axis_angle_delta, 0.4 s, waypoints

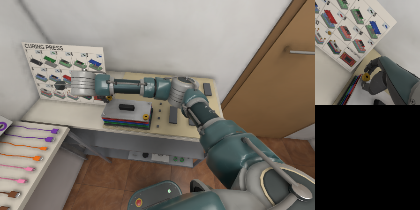R 561 92 112, 2 0 -100, 95 -31 2, 27, tips 15 26 124, 24 69 125, 6 68 125, -10 41 59, -22 41 53. Base. Head -17 53. Camera 124 -22 569, 57 -18 -80, -29 -96 0

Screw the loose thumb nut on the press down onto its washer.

position: 0.1 -0.3 0.0; rotation: -0.02 0.01 1.00 49.6; gripper: 2.8; thumb: 0.0 -0.1 0.0; index: 0.0 0.0 0.0; middle: 0.0 0.1 0.0; ring: 0.0 0.0 0.6; little: 0.1 -0.2 0.5
base: 0.0 0.0 0.0
head: 0.1 0.0
